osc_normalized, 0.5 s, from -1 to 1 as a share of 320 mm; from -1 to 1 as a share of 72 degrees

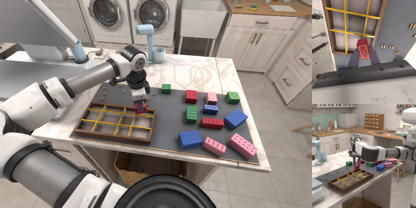R 636 140 981, 0 0 -100, 93 37 0, 29. Base. Head 9 49. Camera 247 12 1451, 65 10 -75, 15 -99 0

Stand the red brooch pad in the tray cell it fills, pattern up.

[0.033, 0.148, -0.039, -0.001, -0.002, -0.248, 1.00, 0.000, 0.000, 0.000, 0.000, 0.000]
